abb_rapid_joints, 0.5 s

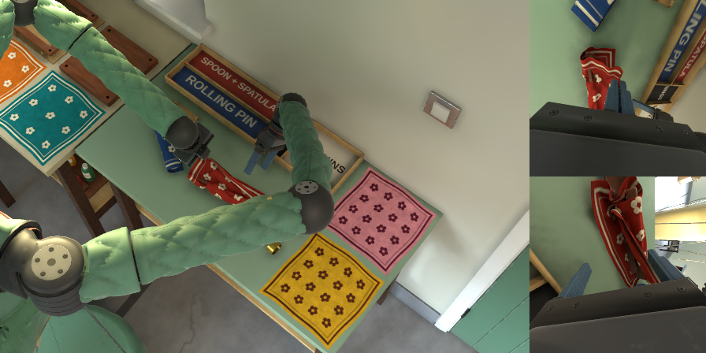R joints 85 49 -116 81 124 -94 -51, 700 -395 68, -69 20 -69, -67 17 72, 100. L joints 98 0 -118 102 71 -60 5, 646 -251 125, 29 -8 -95, 92 -25 30, 2. Torso joints 731. Base. Camera -160 -813 1809, 43 20 -88, 42 -91 0
T_ROB_R: MoveAbsJ [85.1,49.1,-116.3,80.7,123.7,-93.7,-51.2], vmax, fine, tool0;
T_ROB_R: g_MoveTo 99.9;
T_ROB_L: MoveAbsJ [97.6,-0.4,-118.4,101.6,71.5,-60.4,4.6], vmax, fine, tool0;
T_ROB_L: g_MoveTo 1.8;
Set_torso [730.7];
Set_base [0.0,0.0,0.0];

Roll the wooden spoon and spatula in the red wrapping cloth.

T_ROB_R: MoveAbsJ [85.0,48.2,-116.1,80.2,123.8,-94.6,-50.7], vmax, fine, tool0;
T_ROB_L: MoveAbsJ [97.6,-0.4,-118.5,101.8,70.8,-60.4,5.1], vmax, fine, tool0;
T_ROB_L: g_MoveTo 1.2;
Set_base [0.0,0.1,0.0];
